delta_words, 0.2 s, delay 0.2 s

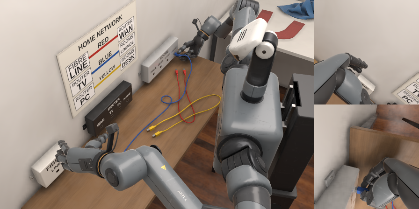R 117 1016 1378, -85 6 -52, 11 99 -6, 4, tips 15 36 123, 24 57 124, 6 57 124, -13 41 58. L -197 709 562, -12 49 86, 97 -13 21, 96, tips 17 13 122, 29 -106 123, 6 -107 125, -18 -107 121. Base. Camera 1077, 0 71 71, 100 0 0

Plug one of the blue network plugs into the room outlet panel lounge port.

R left 13 up 3 away 2 tipaway 0 close 4t506531486i499483493m500485492r500500500 L left 2 down 1 away 1 tipaway 0 B500500500
